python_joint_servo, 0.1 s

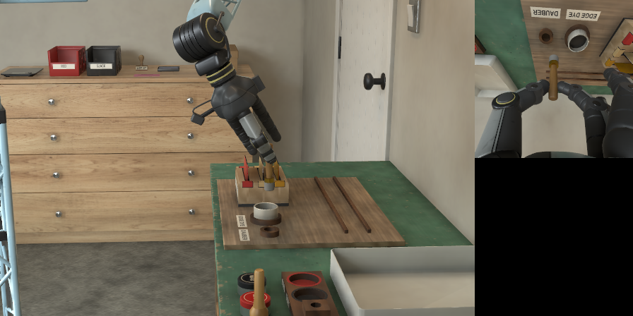R joints 9 89 -57 118 -46 -75 -31, 458 -486 190, 48 -16 -86, 34 94 1, 10, tips 0 -19 175, 30 94 176, 0 14 177, -30 95 177. Torso joints 835. Camera -203 -1860 569, 38 89 -25, 92 -40 0
arm.servo_j([0.150, 1.545, -1.001, 2.057, -0.797, -1.306, -0.549])
arm.gripper.move(0.010)
arm.move_thumb(0.000, -0.019, 0.175)
arm.move_index(0.030, 0.094, 0.176)
arm.move_middle(0.000, 0.014, 0.177)
arm.move_ring(-0.030, 0.095, 0.177)
torso.move(0.835)

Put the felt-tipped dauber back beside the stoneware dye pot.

arm.servo_j([0.203, 1.602, -0.971, 1.985, -0.758, -1.293, -0.567])
arm.gripper.move(0.000)
arm.move_thumb(0.000, 0.003, 0.165)
arm.move_middle(0.000, -0.018, 0.159)
arm.move_ring(-0.030, 0.094, 0.177)
torso.move(0.834)
